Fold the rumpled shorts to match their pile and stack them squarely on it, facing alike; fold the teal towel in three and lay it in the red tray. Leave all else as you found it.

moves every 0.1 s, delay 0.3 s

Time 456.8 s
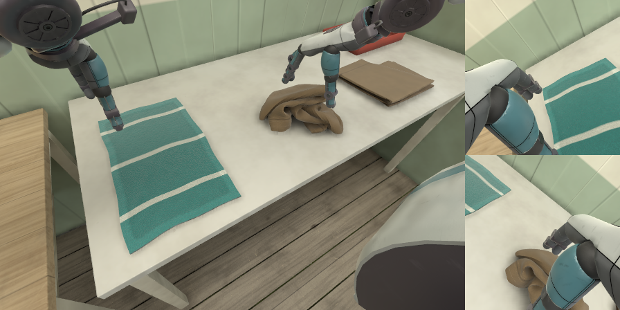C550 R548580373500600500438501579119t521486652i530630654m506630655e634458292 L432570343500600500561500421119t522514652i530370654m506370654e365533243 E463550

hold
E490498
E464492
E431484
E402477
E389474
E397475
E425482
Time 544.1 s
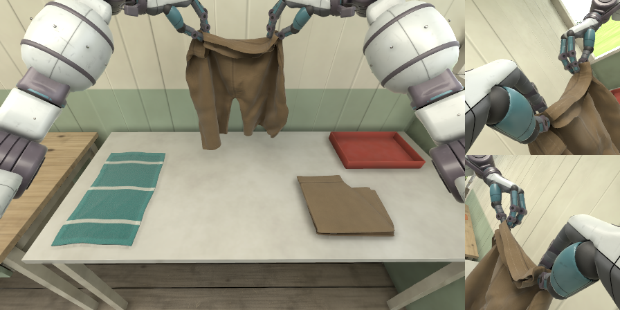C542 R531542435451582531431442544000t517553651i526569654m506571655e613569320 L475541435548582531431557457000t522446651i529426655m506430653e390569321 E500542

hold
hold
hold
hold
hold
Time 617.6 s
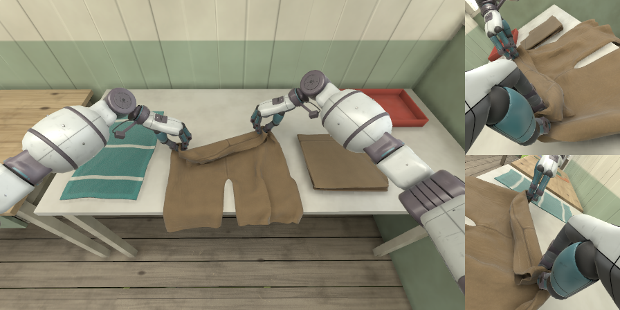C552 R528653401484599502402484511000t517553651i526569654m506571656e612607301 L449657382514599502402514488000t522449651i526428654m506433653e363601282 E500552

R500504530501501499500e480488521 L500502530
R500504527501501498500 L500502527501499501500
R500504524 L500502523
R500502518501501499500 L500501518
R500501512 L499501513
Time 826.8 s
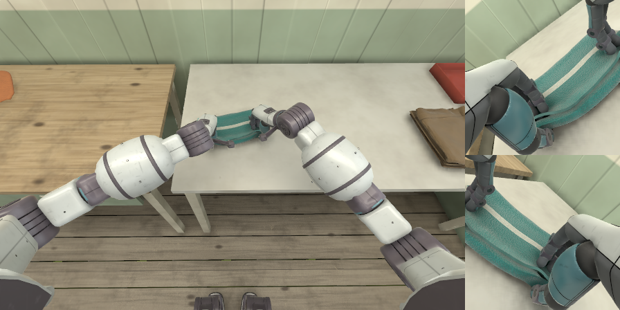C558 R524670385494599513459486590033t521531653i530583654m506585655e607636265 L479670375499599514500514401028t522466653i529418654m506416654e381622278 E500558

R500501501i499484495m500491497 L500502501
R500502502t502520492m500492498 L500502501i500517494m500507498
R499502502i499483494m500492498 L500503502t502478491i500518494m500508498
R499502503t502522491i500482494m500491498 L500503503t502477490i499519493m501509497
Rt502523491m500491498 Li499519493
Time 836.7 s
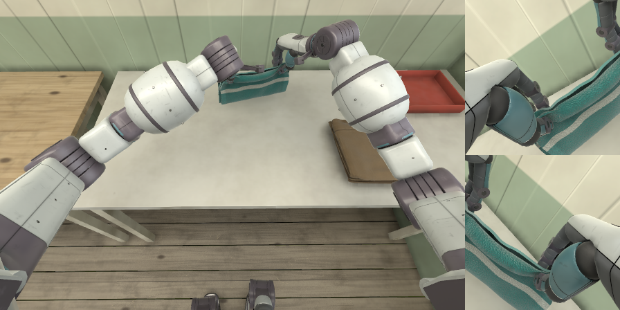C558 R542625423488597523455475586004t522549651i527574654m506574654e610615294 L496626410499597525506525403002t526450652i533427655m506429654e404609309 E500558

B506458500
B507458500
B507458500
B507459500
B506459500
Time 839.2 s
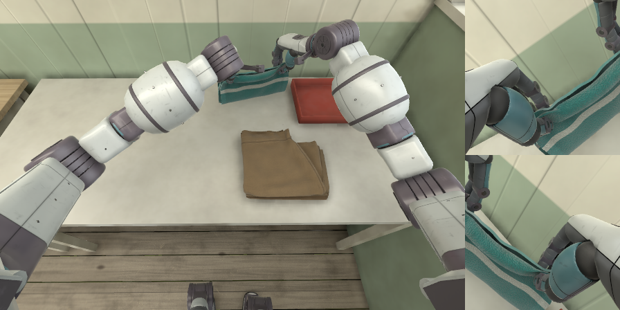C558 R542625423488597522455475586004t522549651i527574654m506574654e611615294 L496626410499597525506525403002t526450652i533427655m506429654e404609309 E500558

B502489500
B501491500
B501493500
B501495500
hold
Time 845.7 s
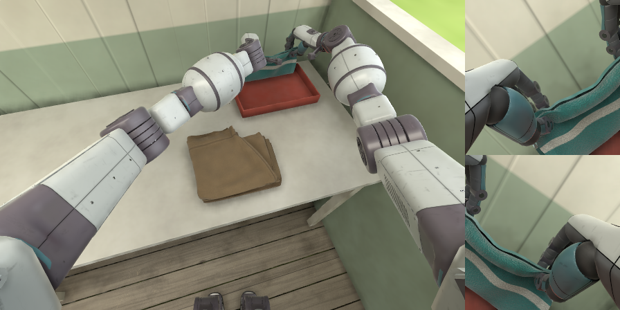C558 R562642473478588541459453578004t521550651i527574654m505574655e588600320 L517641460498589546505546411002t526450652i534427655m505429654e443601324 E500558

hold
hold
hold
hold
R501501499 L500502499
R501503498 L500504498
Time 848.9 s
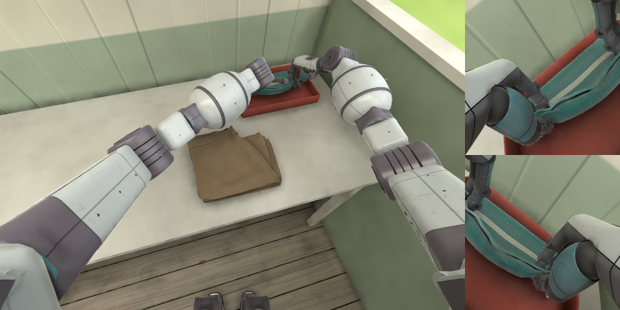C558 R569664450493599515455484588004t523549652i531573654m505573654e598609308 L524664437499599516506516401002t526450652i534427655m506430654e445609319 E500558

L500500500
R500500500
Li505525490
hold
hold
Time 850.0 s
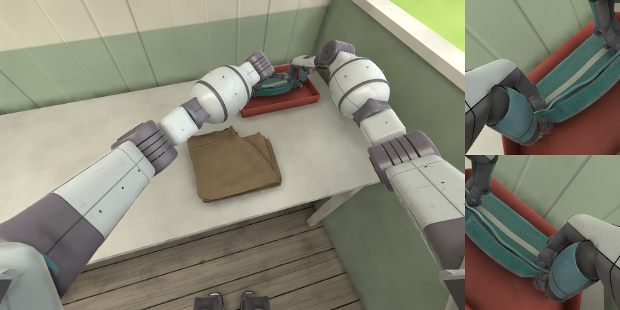C558 R569665449497600506455493589004t523548652i532572654m505572654e597605312 L524665436499600507506507400002t525450652i529427655m506430653e447607320 E500558

R501499498t498490501i499505500m500505500 L500500497498500500500t496509501i501497500m500494501
R501499497499500499500t499487501i500509500m500509500 L500499497t496513501i500493500m500491501e498497502
R502499497499500499500t499484500i500513500m500513500 L500499496499500500500t497515500i500488499m500487500
R501499497t500498500i500502500m500501500 L500500496499500500500t498503500i500499500m500499500
R501500497499500500500t500501500i500499500m500499500 L501499497498500500500t500499500i500501500m500501500
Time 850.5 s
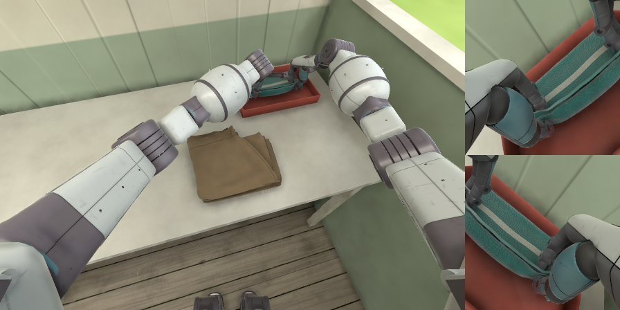C558 R570665448498600504454496589012t522542653i530574655m506575654e596604313 L524665436500600504506504400010t523457653i530426655m506427654e447607320 E500558

R501500497498500499500t500501500i500501500m500501500 L501499497t501499500i500499500m501500500
R502500497t500494500i500507500m500507500 L501499497499500500500t501505500i500493500m500494500
R502500497t500491500i500510500m500510500 L500501496499500500500t501509500i500490500m500490500
R501501497499500500500 L500500496t500509500i500492500m500491500
R501499498 L500499497499500500500i500495500
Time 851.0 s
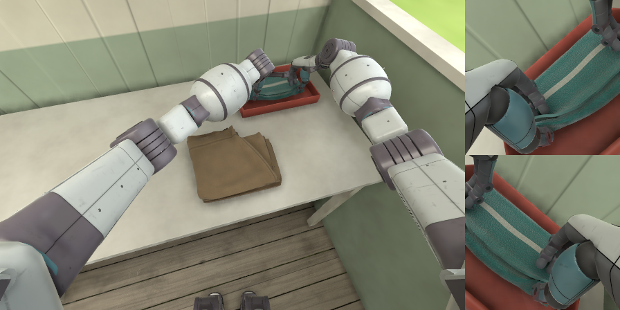C558 R570664447500600502454498589028t521534653i530582654m506582654e597604312 L524664434500600502506502400025t521465653i530420655m506420655e447607321 E500558

R500499498499500500500i500501500 Lm500498500
hold
hold
hold
R500495500 L500495499
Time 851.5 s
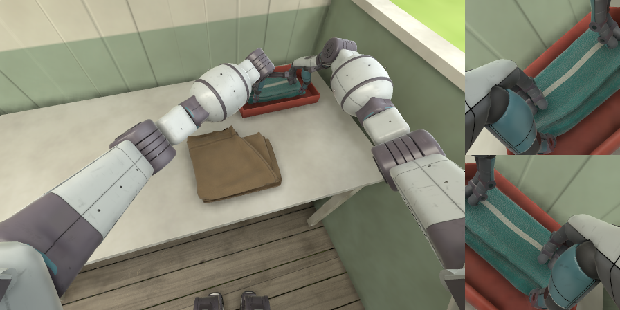C558 R571664445500600500454500589046t521525653i530591655m506591654e598604312 L524664432500600500506500400046t521475653i530409655m506409655e446607321 E500558

R500489499t500498500i500501500m500501500 L500489499i500499500m500499500
R501481498t500495500i500505500m500505500 L500481498t500504500i500495500m500496500
R500476497t500491500i500508500m500508500 L500476497t500508500i500492500m500492500
R500470496502501501500t500489500i500510500m500510500e515496495 L498470496501500500500t500510500i500490500m500490500
R499466496503501502500t501500500i500499500m500499500 L497465495503499500500t501500500i500501500m500501500
R499467494503501502500t501500500i499500500m500500501 L495467493504499500500t501500500i500501500m500501500e484496503
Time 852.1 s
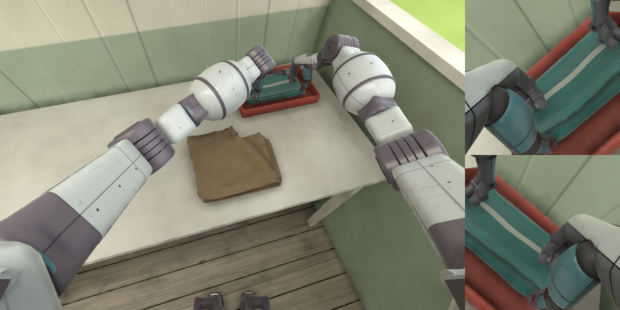C558 R571660445500600500454500589050t521523653i530593655m506593654e600604311 L524660432500600500506500400048t521476653i530408655m506407655e445606321 E500558

R498471493503501502500t500498500i500503500m500503500 L495472492503500500500t500502500i500498500m500498500
R498476493t500492500i500508500m500508500 L491477492502500500500t500508500i500492500m500492500
R498478494502501501500t500489500i500510500m500510500 L491480491501500500500t500510500i500489500m500489500
R498479494502501501500t500489500i500511500m500511500 L489482490501500500500t500511500i500489500m500489500
R497481492501501501500t500489500i500511500m500511500 L488482489502500500500t500511500i500489500m500489500
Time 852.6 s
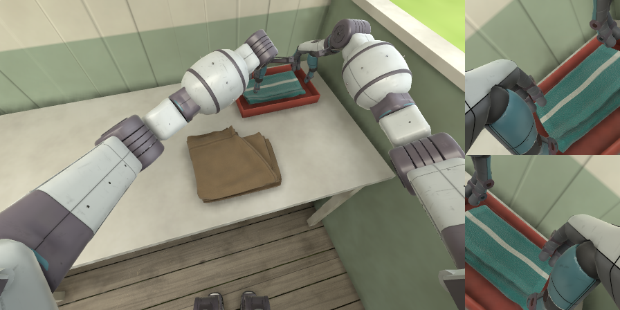C558 R570644442498600505455495589062t522517653i529599655m506599655e607603308 L522644429500600505507505400060t522482653i530402655m506402655e438605322 E500558

R497480491501501501500t500489500i500511500m500511500 L486482487t500512500i500489500m500489500
R497479491502502501500t500489500i500511500m500511500 L484483486501499501500t500512500i500489500m500489500
R498481491t500489499m500511499 L483485484501499501500t500511500i500490500m500489500
R497483491501501501500t500490498i500509499m500511499 L481486483502500501500t500510499i500491499m500489500e476500494
R497483490501501501500m500507500 L479486482t500507498i500494498e473500493
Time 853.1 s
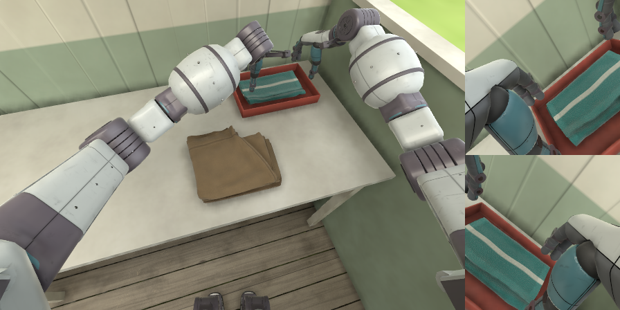C558 R569633439497600508457491590096t521500653i530616655m506616655e612603305 L516634423500600509507509401094t521499654i530384655m506385655e429606320 E500558

R496484489502502501500i500504499 L477486482501500500500e473501492
R497485489 L475488480501499500500e473503490
R497485489501501501500 L474488479501499500500
R497485489502501501500 L473488478501500500500
R496488487502502501500 L471490476501500500500
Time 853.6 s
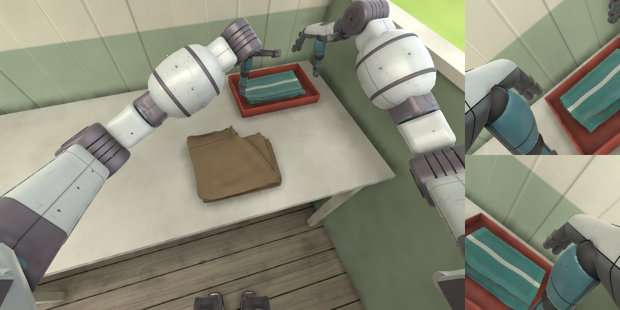C558 R568624434496599512460488591119t521487652i530629654m506630655e616603301 L506627415499599512507512401119t521513652i530374655m506371655e417607316 E500558

R496490487 L469491475501500500500
R495489487501501501500 L467491474501500501500e465499481
R495491486501501501500 L465493473501500501500e463497479
R496493485502502500500 L464494471501499500500e462498476
R496494485502502500500 L463496470501499500500e461499473
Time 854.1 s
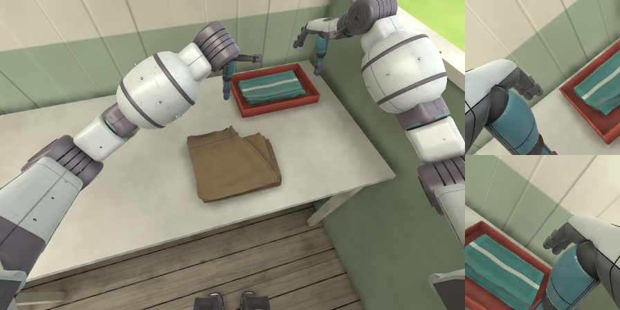C558 R566617427494599515463484591119t521486652i530629654m506630655e619604297 L491621403500599516508516402119t521514652i530376655m506370655e401608308 E500558

R495495485501501501500 L462496470501500500500e460497471
R496496486501501501500 L464497471501500501500e462495471
R496497488501501501500 L467498474e466494472
R497500491 L475499480500500500500e474494478
R498500494 L482500487500500500500
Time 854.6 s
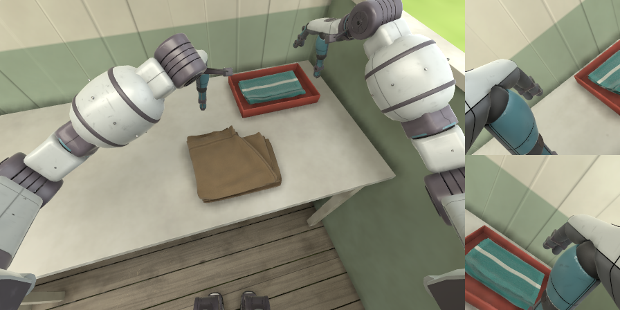C558 R563613420494598518465481592119t521486652i530629654m506630655e623606292 L473618388499598519508519402119t521514652i530376655m506370655e381607295 E500558

R499501497500500500500 L491501494
L497501499
hold
R501501500
hold
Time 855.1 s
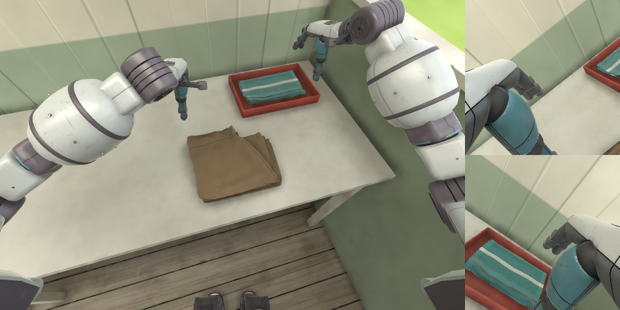C558 R562612416493598519466479592119t521486652i530629654m506630655e624608289 L461617379499598520508520402119t521514652i530376655m506370655e369605284 E500558

hold
hold
L500500500
hold
hold
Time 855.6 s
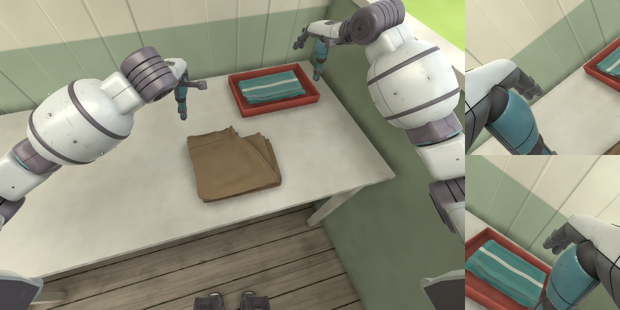C558 R562612416493598519466479592119t521486652i530629654m506630655e624608289 L461617379499598520508520402119t521514652i530376655m506370655e369605284 E500558

hold
hold
hold
hold
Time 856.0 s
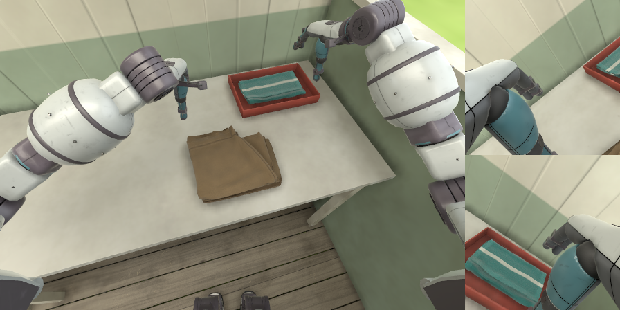C558 R562612416493598519466479592119t521486652i530629654m506630655e624608289 L461617378499598520508520402119t521514652i530376655m506370655e369605284 E500558

hold
hold
hold
hold
hold
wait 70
done
